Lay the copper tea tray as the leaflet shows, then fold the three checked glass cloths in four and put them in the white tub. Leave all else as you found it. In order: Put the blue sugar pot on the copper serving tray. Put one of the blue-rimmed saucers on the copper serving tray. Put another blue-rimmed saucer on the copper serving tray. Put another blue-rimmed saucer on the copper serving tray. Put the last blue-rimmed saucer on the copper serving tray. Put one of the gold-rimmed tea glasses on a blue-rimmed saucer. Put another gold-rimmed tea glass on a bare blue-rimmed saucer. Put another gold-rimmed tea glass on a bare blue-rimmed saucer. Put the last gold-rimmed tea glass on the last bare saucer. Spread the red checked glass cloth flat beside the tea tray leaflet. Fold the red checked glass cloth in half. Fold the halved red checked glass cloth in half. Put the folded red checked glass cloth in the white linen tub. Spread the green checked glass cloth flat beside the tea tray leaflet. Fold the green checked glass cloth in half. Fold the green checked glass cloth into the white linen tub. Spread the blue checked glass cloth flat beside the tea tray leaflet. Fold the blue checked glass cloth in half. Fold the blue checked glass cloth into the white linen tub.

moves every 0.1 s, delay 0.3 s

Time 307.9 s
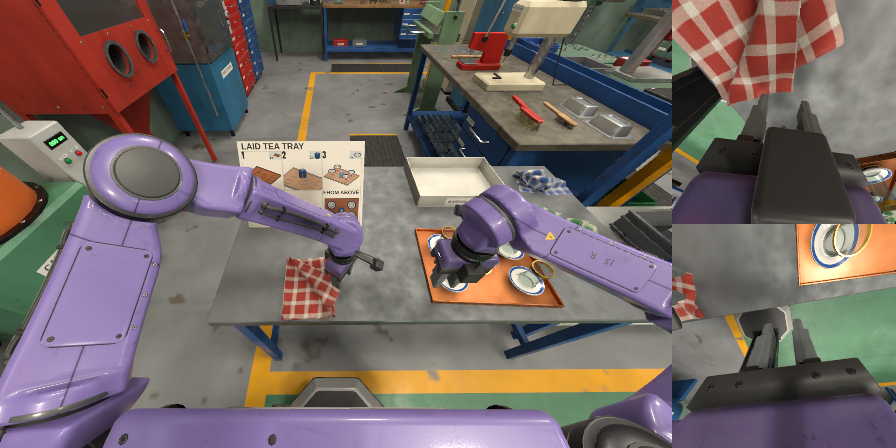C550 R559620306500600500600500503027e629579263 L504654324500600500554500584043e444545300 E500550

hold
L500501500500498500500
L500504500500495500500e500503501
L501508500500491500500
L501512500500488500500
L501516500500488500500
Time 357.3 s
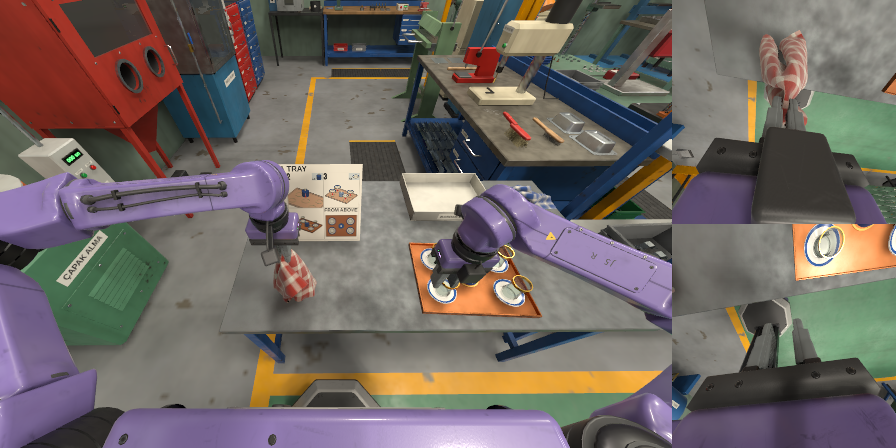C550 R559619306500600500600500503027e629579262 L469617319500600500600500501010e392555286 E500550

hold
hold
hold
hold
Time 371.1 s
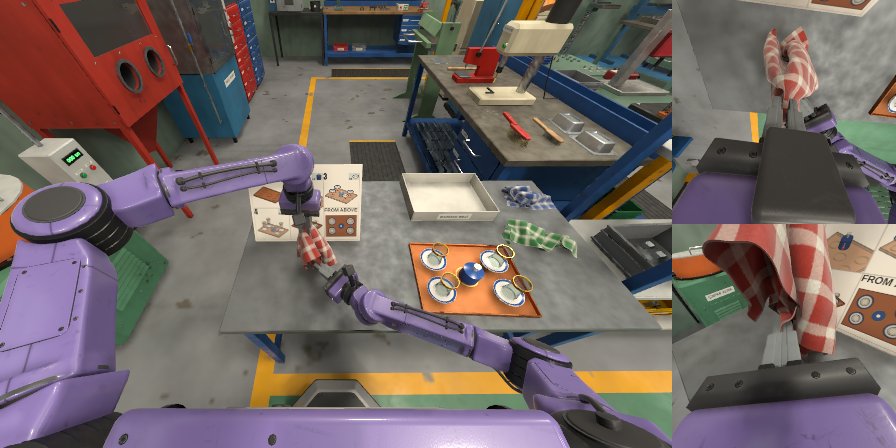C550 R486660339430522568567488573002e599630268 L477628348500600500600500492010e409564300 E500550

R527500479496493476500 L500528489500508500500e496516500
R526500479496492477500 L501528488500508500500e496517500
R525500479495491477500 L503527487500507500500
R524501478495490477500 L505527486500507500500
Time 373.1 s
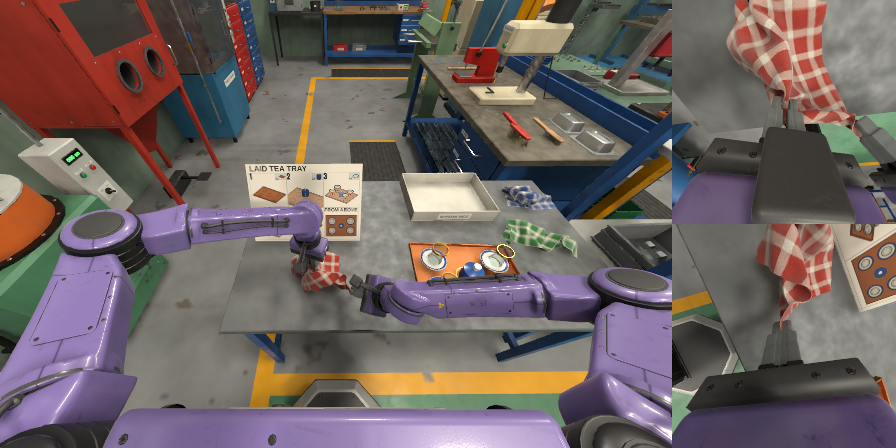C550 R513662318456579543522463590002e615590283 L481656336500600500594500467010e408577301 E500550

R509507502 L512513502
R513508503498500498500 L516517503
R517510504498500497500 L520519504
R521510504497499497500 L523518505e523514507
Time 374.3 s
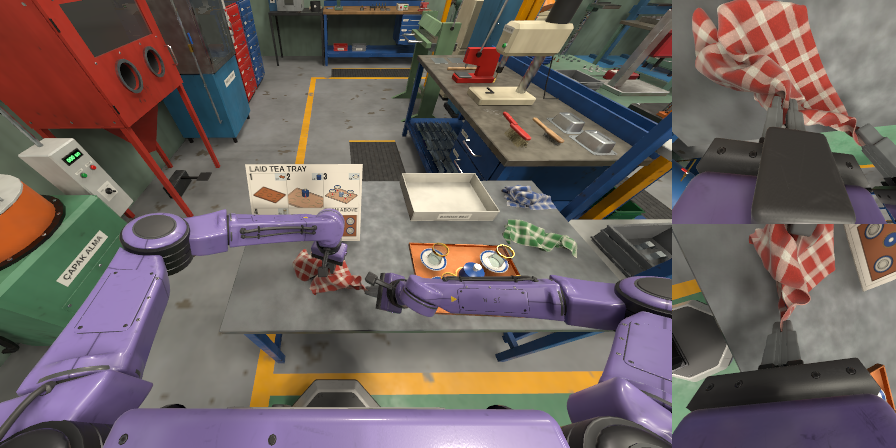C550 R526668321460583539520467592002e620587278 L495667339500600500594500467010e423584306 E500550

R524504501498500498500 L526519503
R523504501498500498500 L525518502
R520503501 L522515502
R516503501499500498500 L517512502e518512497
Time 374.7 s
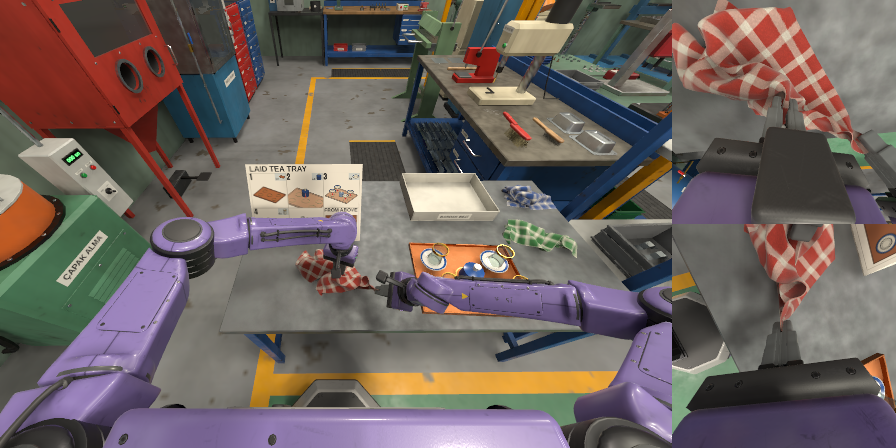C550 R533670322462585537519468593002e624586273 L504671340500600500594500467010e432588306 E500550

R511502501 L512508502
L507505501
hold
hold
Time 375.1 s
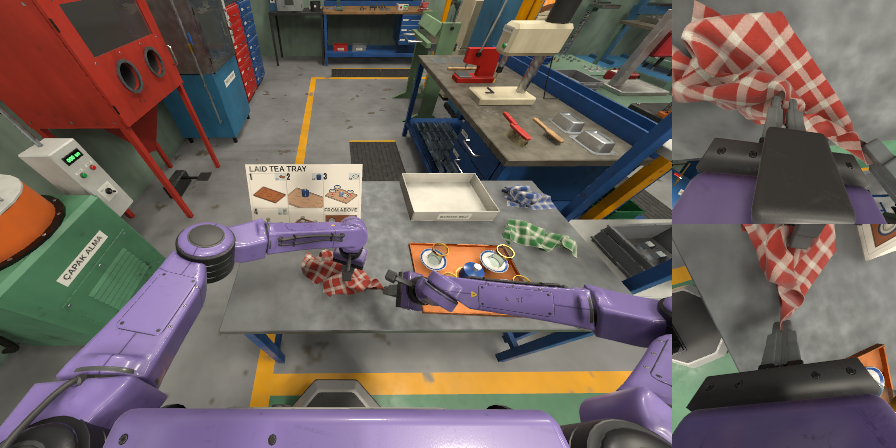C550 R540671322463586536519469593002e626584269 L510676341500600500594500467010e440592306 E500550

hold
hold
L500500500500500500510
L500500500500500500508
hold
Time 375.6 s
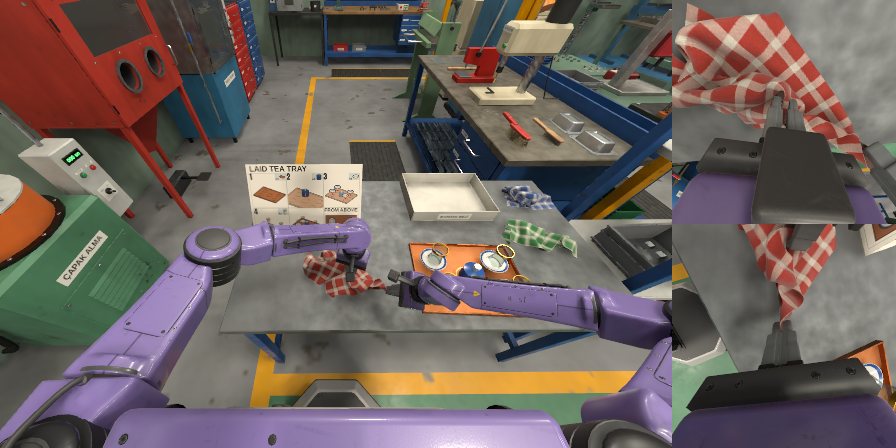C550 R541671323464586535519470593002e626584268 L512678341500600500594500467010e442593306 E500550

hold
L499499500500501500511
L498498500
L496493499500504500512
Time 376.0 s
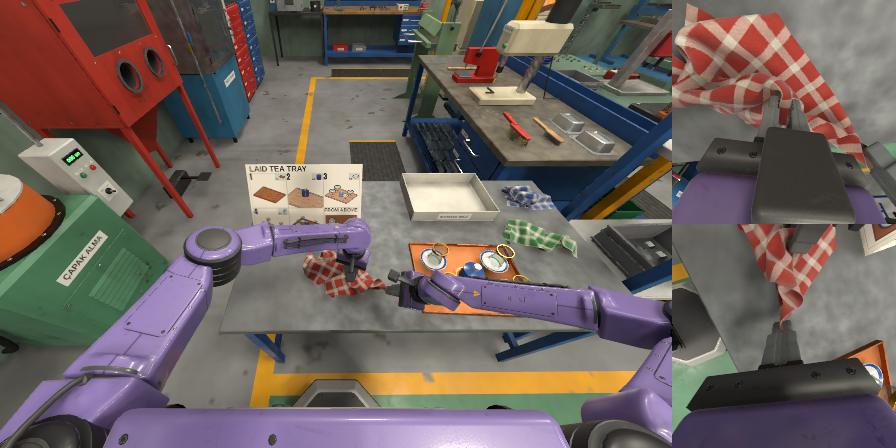C550 R541671323464586535519470593002e626584268 L512678341500600500594500467018e442593306 E500550

L494486499500507500500
L491478498500513500500
L489471497500518500500
L487471495500522500504e478486502
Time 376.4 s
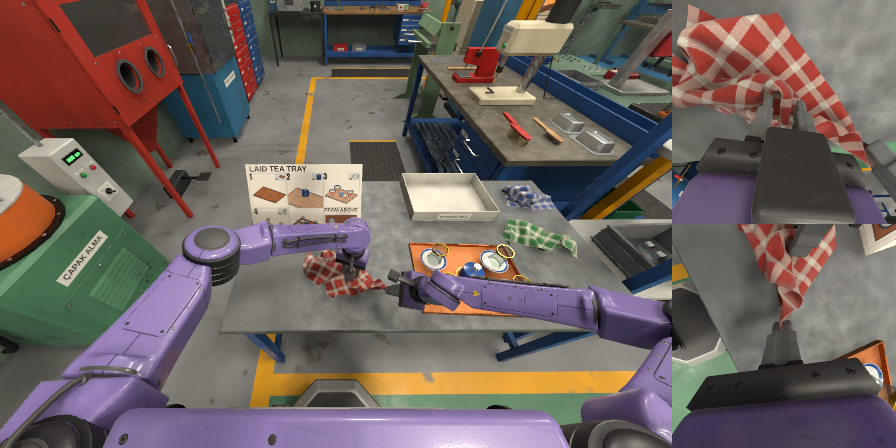C550 R541671323464586535519470593002e626584268 L512677341500600500594500465031e442593306 E500550

L487474494500524500500e479491501
L487482493500525500500
L488491493500525500500
L489498492500525500504
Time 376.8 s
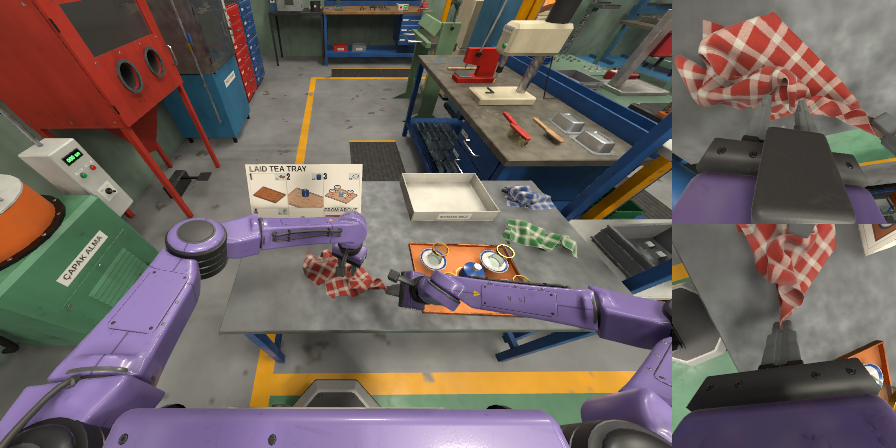C550 R541671323464586535519470593002e626584268 L509669340500600500586500449035e437589307 E500550

L490503492500525500500
L490505491499526500500e489506498
L490505491500526500500e487508497
L490505491500526500503
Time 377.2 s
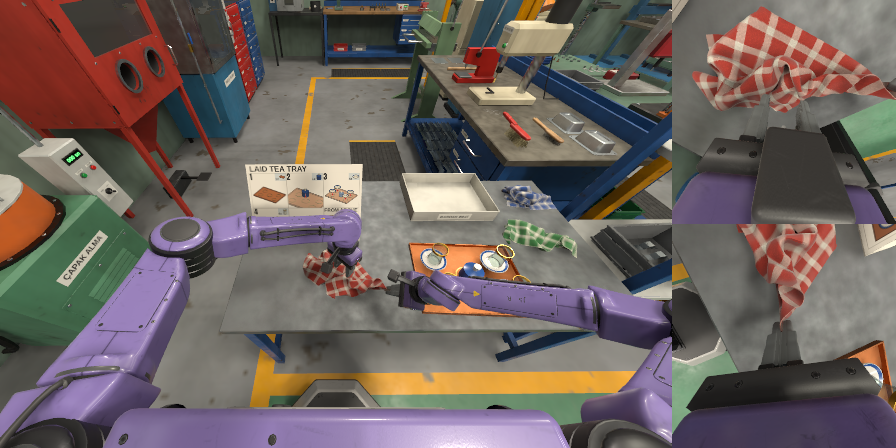C550 R541671323464586535519470593002e626584268 L505666338500600500570500429039e431588306 E500550

L490505491500526500500
L490506491500525501500
L490506491500525501500
L490506492500525501504e490506497
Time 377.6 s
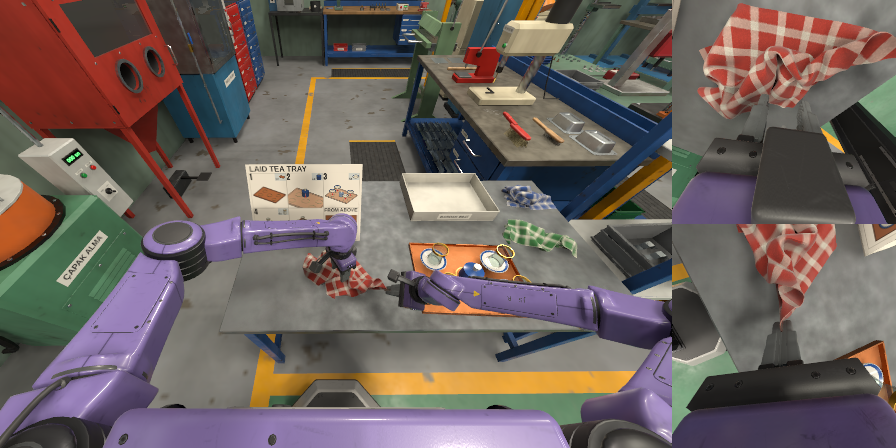C550 R541671323464586535519470593002e626584268 L502667335501600500549500413042e427589306 E500550

L490505492500526500500e488507496
L490505492500525500500e488508496
L490505492500524500500
L491504492500521500500
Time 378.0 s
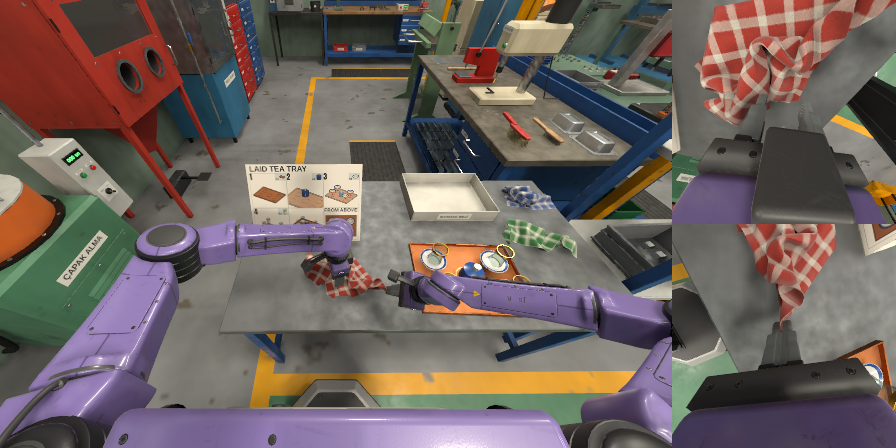C550 R541671323464586535519470593002e626584268 L499669333500600500524500403046e424590305 E500550

L493503494500517500500
L495502496500511500500
hold
L499501499500503500500
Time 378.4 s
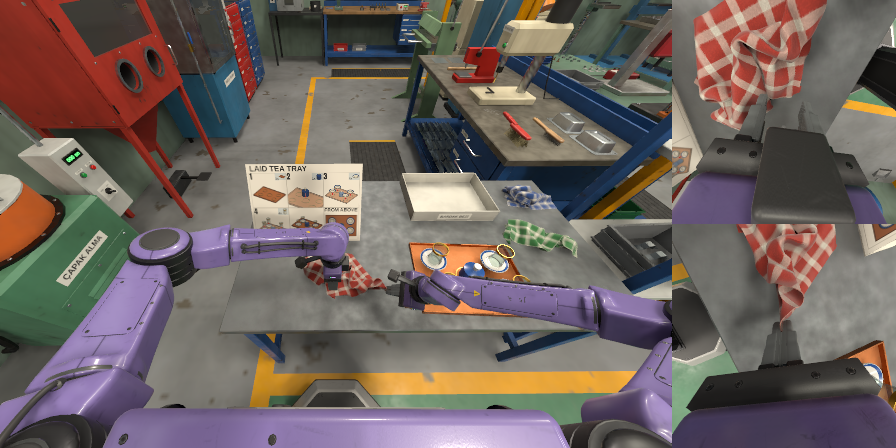C550 R541671323464586535519470593002e626584268 L497670331500600500502500400046e421592304 E500550

hold
L500500500
hold
hold
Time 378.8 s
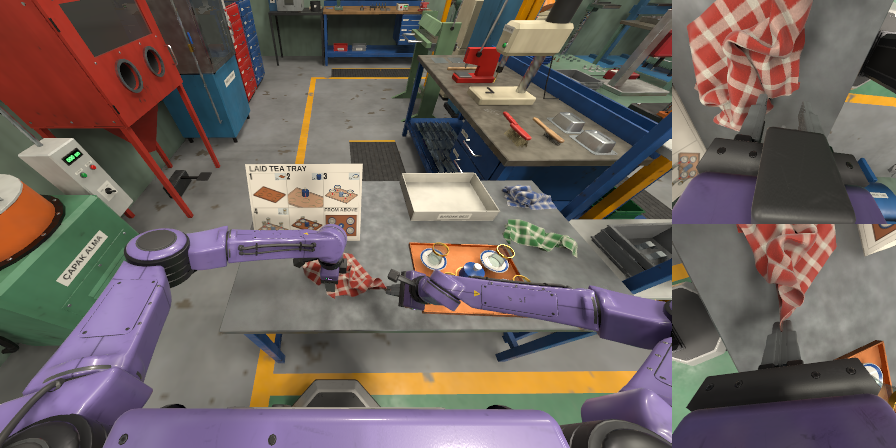C550 R541671323464586535519470593002e626584268 L496671330500600500492500400046e419592303 E500550

L500503498500499500500
L500507496
L501515493500497500500
L501521490500496500500e502513497
L502527490e503516496
L501530491500497500500e504518496
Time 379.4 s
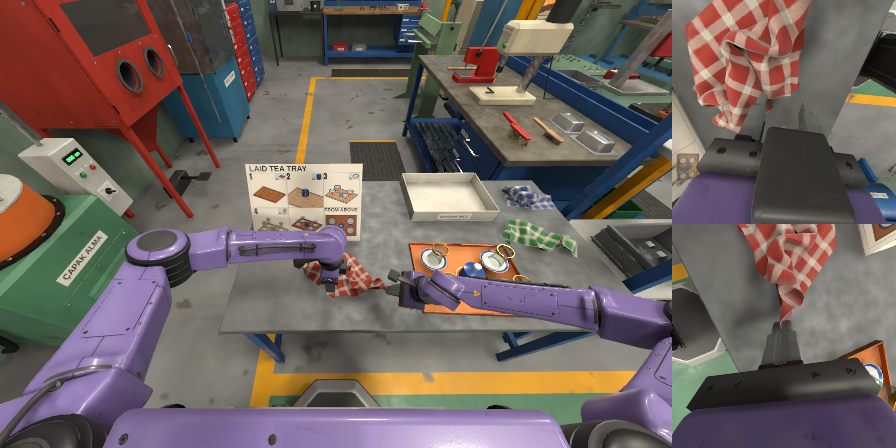C550 R541671323464586535519470593002e626584268 L496672329500600500493500400046e419592303 E500550

L501530494500498500500e505517496
L501529496
L500524498
L500518499
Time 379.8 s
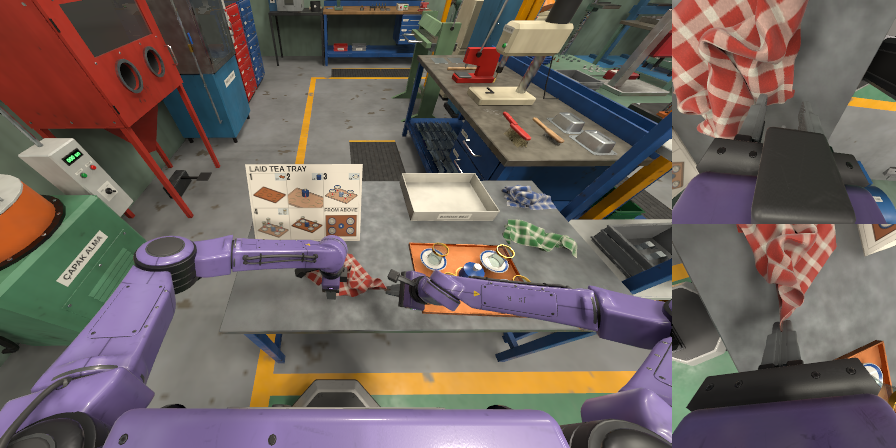C550 R541671323464586535519470593002e626584268 L496680326500600500496500400046e420597302 E500550

hold
L500505499
hold
hold
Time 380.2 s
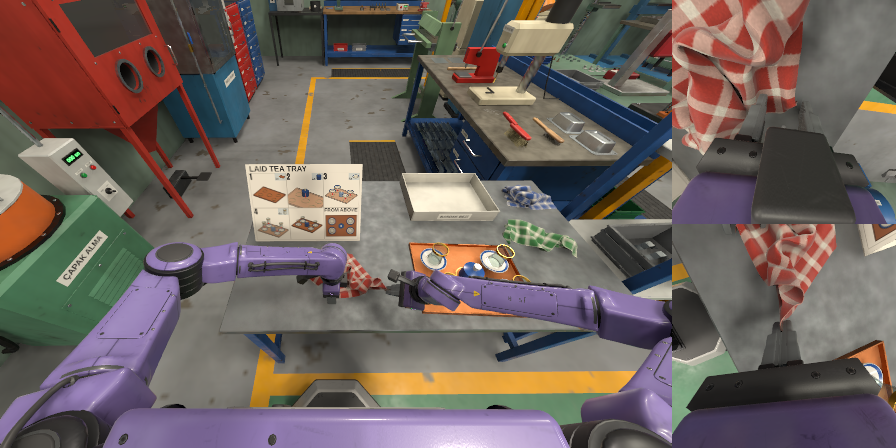C550 R541671323464586535519470593002e626584268 L496687326500600500497500400046e422601302 E500550

hold
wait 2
L500501500500500500490
L500501500499500500490
hold
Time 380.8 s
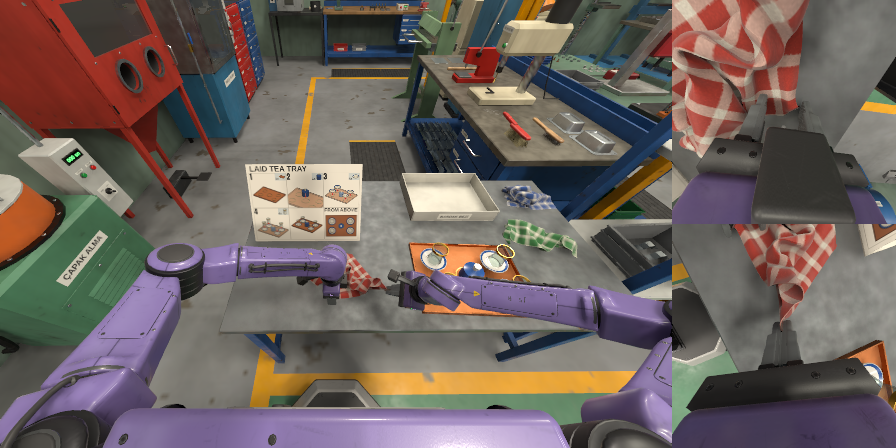C550 R541671323464586535519470593002e626584268 L496687326500600500497500400047e422601302 E500550

hold
hold
hold
L500501500500500500494
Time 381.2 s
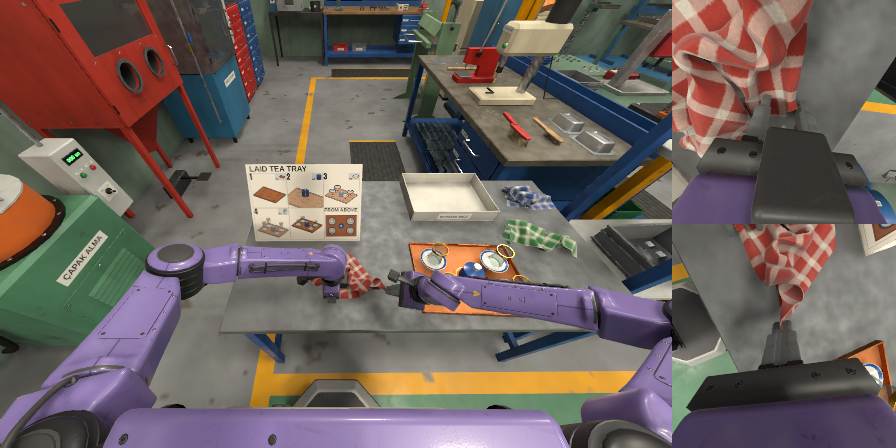C550 R541671323464586535519469593002e626584269 L496687326500600500497500400037e422601302 E500550

hold
hold
hold
L500501500500500500492
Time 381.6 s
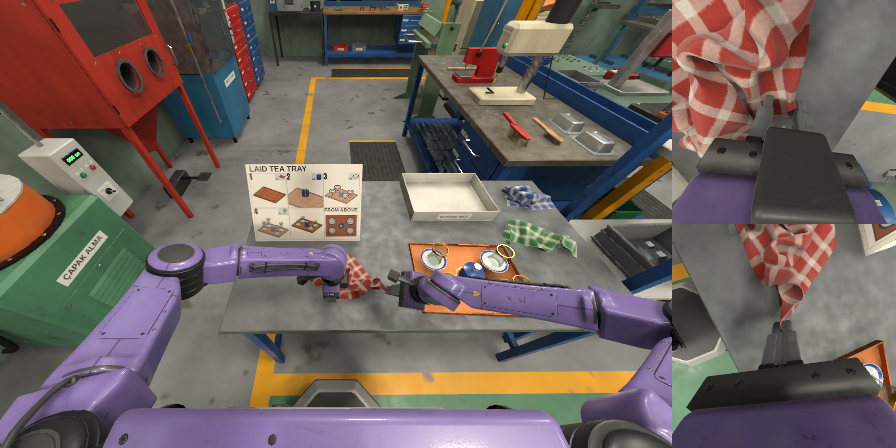C550 R541671323464586535519469593002e626584269 L496687326500600500497500400031e422601302 E500550

hold
L500501500500500500492
hold
L500501500499500499494
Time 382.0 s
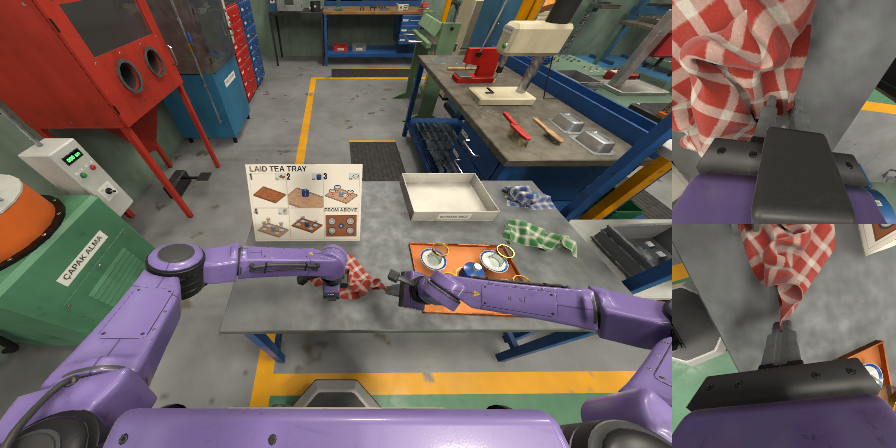C550 R541671323464586535519469593002e626584269 L496687326500600500497500400023e422601302 E500550

hold
L500501500499500500495
L500501500500500500500
hold
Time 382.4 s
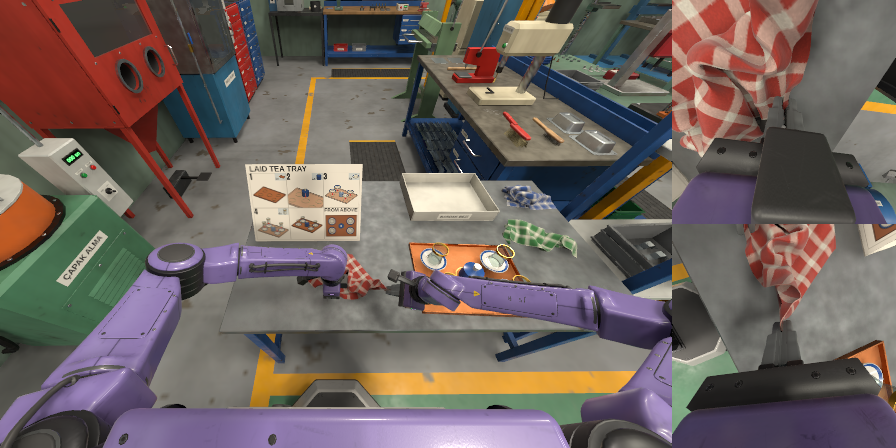C550 R541671323464586535519469593002e626584269 L496687326500600500497500400007e422601302 E500550

hold
hold
hold
R500498500499499499500 L498496499
R499495500498499498500 L497489499
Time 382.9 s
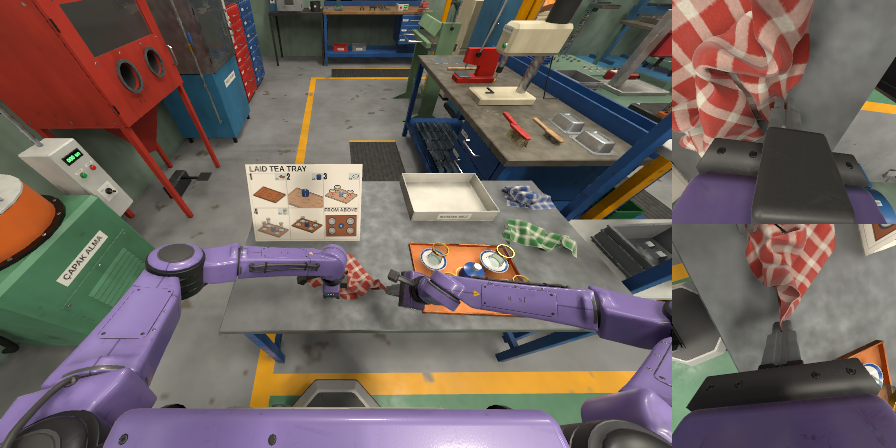C550 R541671323464586535519469593002e626584269 L496687326500600500497500400003e422601302 E500550

R498490500496498496500 L494478498e488491500
R496485499494498493500 L491466498
R495479500493497491500 L486456497
R494474500491497489500 L482447496500499500500e475470500
R493468500490496488500 L478443495e470468497
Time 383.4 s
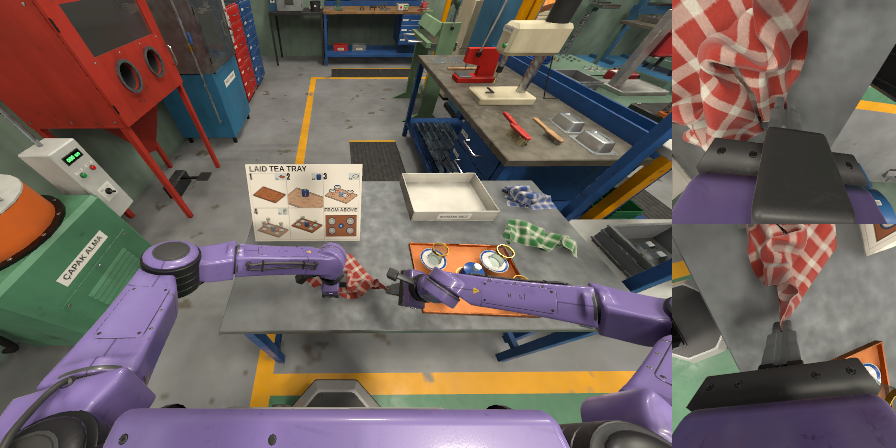C550 R541669323466588533517471594002e626583269 L495684325500600500497500400003e421599302 E500550

R493464500490496488500 L476441495499498500500e470467495
R493460499490496488500 L474441494e468467492
R492458499490496489500 L472442494499498501500e469467490
R492456497490496489500 L472442492499498501500
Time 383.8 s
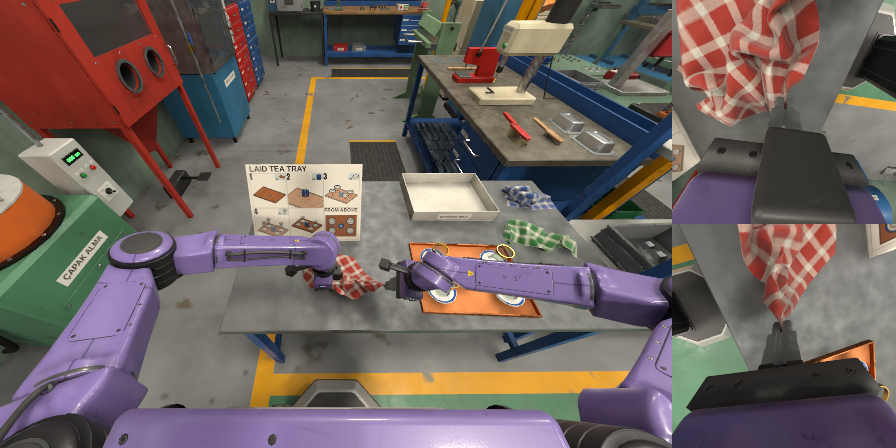C550 R540662323475594525511478597002e623578274 L490669324501600500498500400003e414592302 E500550

R491454495490496490500 L473441491498498501500
R490450491489496491500 L475441488497499500500
R490447487489497493500 L478440485495499500500e477468485
R490444484489497494500 L480440482494500500500e479468484
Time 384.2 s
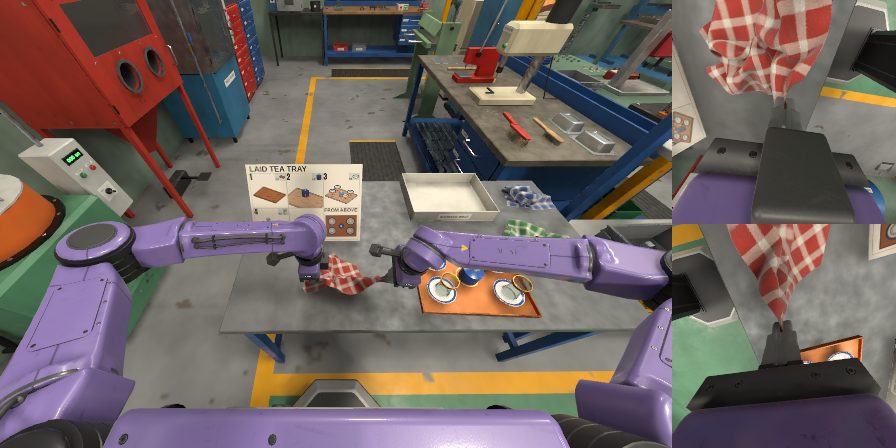C550 R538651323484597516506485599002e619571281 L483654323501600500500500400003e404582299 E500550

R490442481489498495500 L481440481493500501500e481470484
R490441481489498495500 L482440480493500501500e484470484
R490440480488498495500 L482440480493500501500
R490440479488498496500 L482440478493500500500
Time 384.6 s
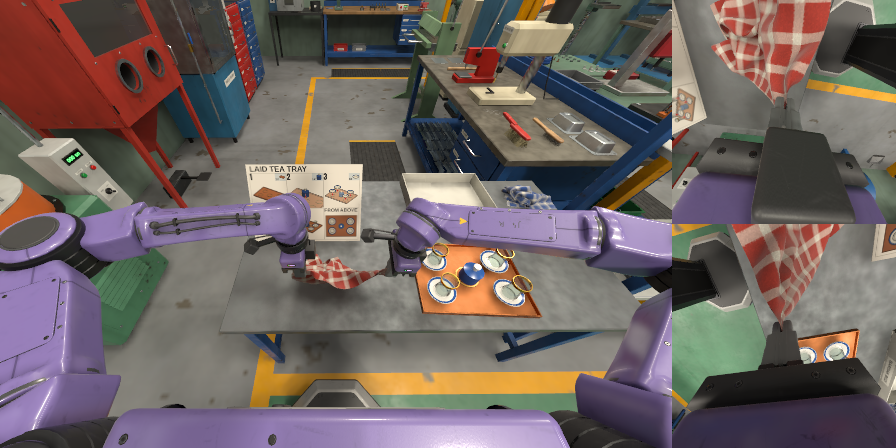C550 R535634319493600504502497600002e614562284 L476634318501600496501496400003e397572294 E500550

R490441477489498496500 L483440477493500500500
R490441475490498497500 L484440474492500500500
R490442472490499498500 L485441472492500500500e491472480
R490443470491499499500 L486442469491500500500e493473480
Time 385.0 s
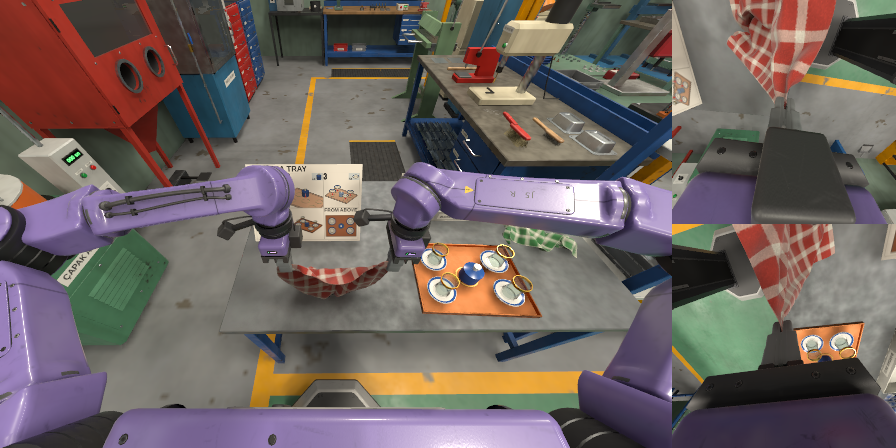C550 R532616313498600492500508600002e610554285 L470616312500599490501490401003e392563289 E500550

R490444468491500499500 L487444468491500500500e493475479
R491449469492500500500 L488448469492500500500e495475480
R492454472493500500500 L490453473493500500500e496477481
R494464477494500500500 L492463478494501500500e498482485
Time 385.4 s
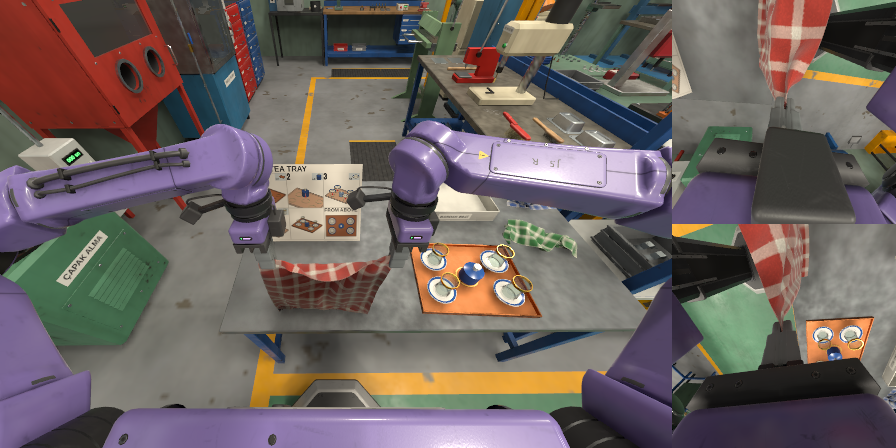C550 R529599305500599483499517599002e607546284 L466599304501598483501483402003e389554283 E500550

R496474484 L495473484e499487490
R498484491497500500500 L497484490
R499492496 L498491495498500501500
hold
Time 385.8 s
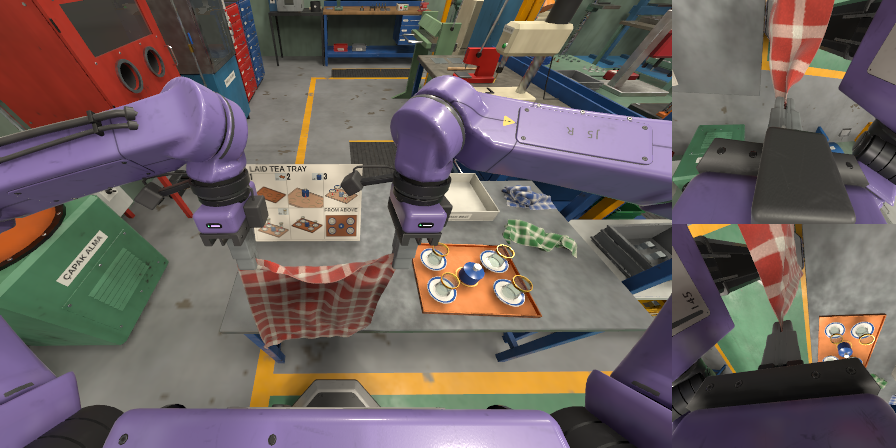C550 R527586298500597477499523597002e605540282 L463586297501597477501477403003e387547277 E500550

L500499500
hold
hold
L500500500
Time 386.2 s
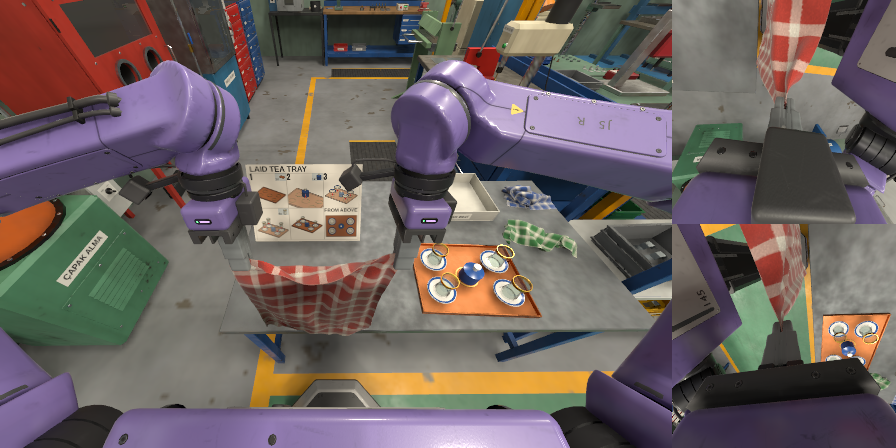C550 R526582295500597475499525597002e604539281 L462582294500597474501474403003e387545275 E500550

hold
hold
hold
hold
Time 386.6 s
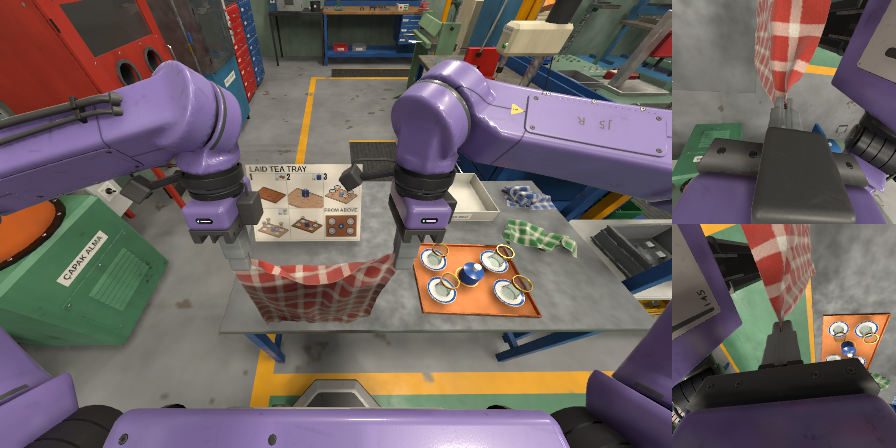C550 R526582295500597475499525597002e604539281 L462583294500597474501474403003e387545275 E500550

hold
hold
hold
hold
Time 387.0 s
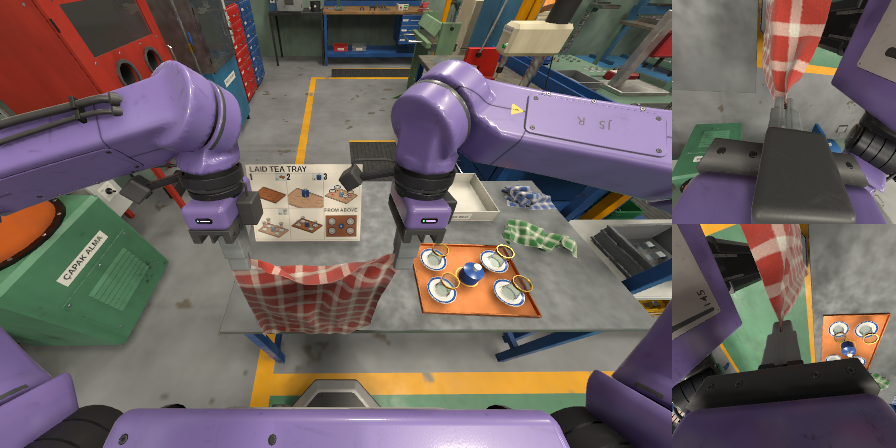C550 R526582295500597475499525597002e604539281 L462582294500597474501474403003e387545275 E500550

hold
hold
hold
hold
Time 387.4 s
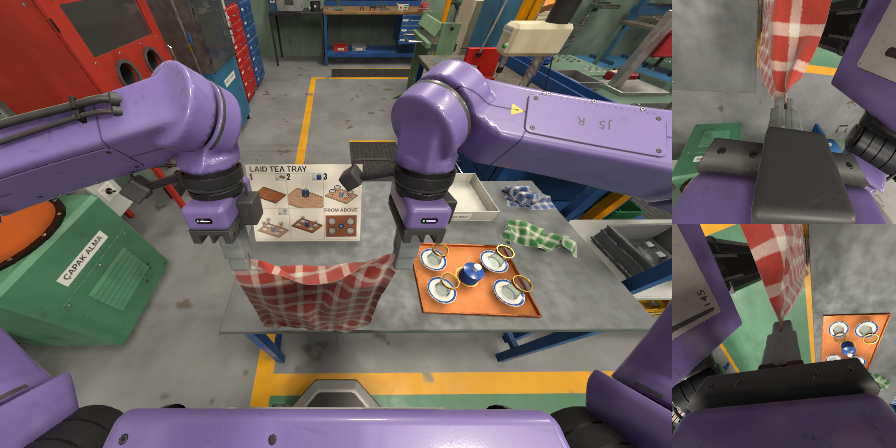C550 R526582295500597475499525597002e604539281 L462582294500597474501474403003e387545275 E500550

hold
hold
hold
hold
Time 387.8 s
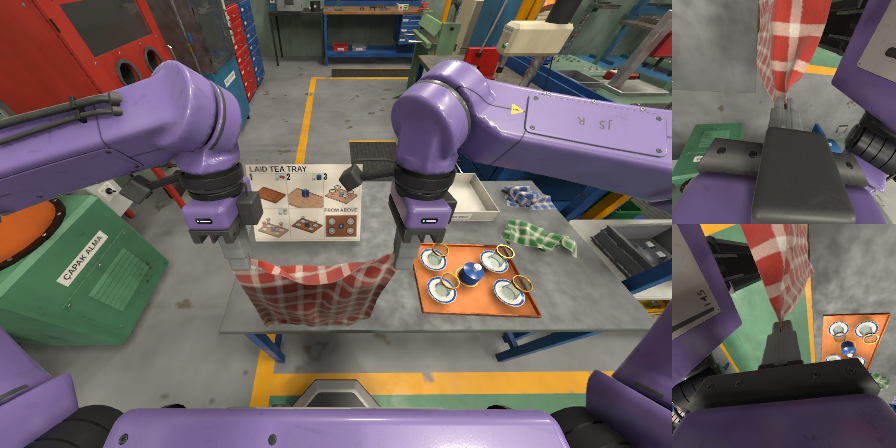C550 R526582295500597475499525597002e604539281 L462582294500597474501474403003e387545275 E500550

hold
hold
hold
hold
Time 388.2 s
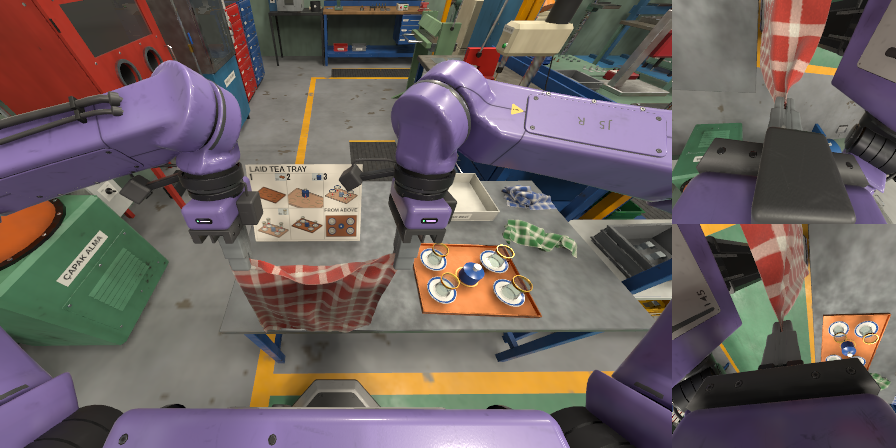C550 R526582295500597475499525597002e604539281 L462582294500597474501474403003e387545275 E500550

hold
hold
hold
hold
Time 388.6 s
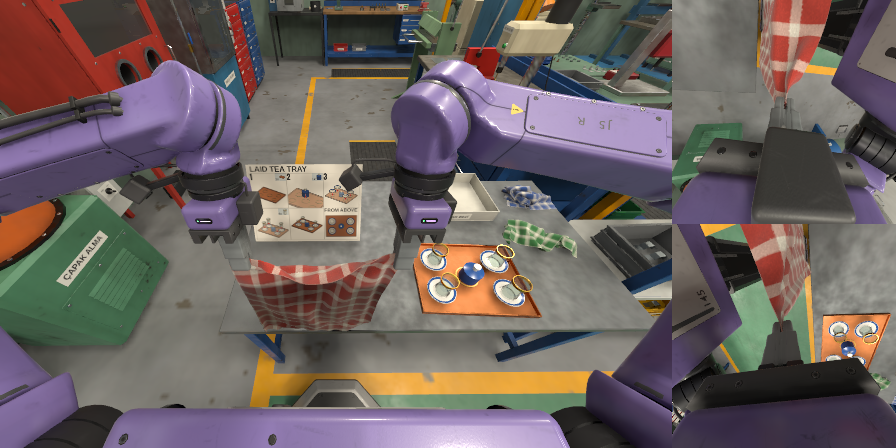C550 R526582295500597475499525597002e604539281 L462582294500597474501474403003e387545275 E500550

hold
hold
hold
hold
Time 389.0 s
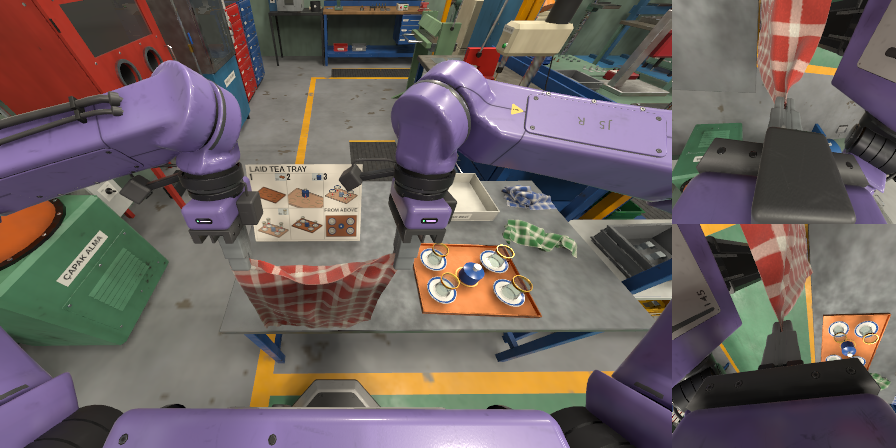C550 R526582295500597475499525597002e604539281 L462582294500597474501474403003e387545275 E500550

hold
hold
hold
hold
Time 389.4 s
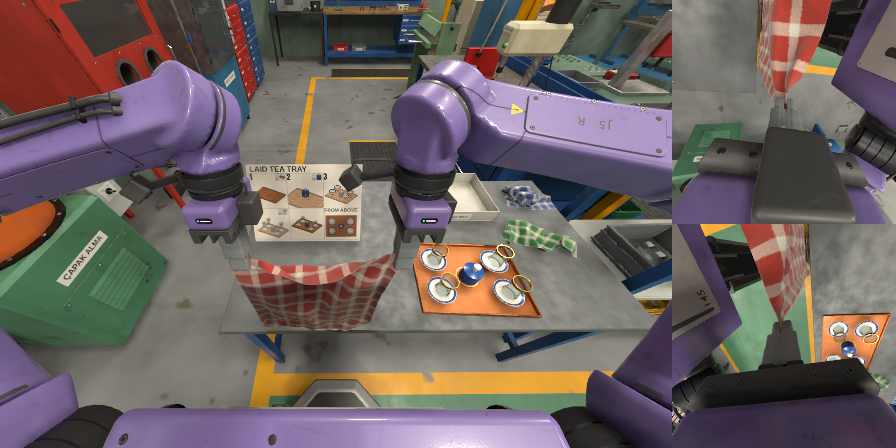C550 R526582295500597475499525597002e604539281 L462582294500597474501474403003e387545275 E500550

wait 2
R501503497499500500500 L500503497499500500500
R501507494498500500500 L499507494
R502514489497500500500 L498514489497500500500
R503521486496500500500 L496521486496500500500
